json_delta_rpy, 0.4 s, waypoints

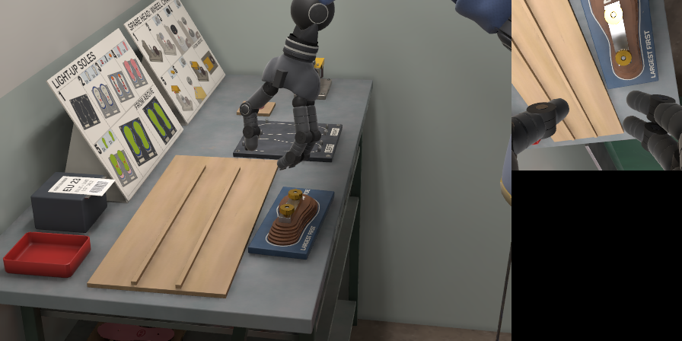R 633 -129 189, 31 5 -95, -69 70 -18, 60, tips 0 -42 176, 15 41 178, -15 41 178. Camera 870 1295 789, -13 -90 -41, -99 16 -3

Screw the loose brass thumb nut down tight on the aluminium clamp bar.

{"done": true}
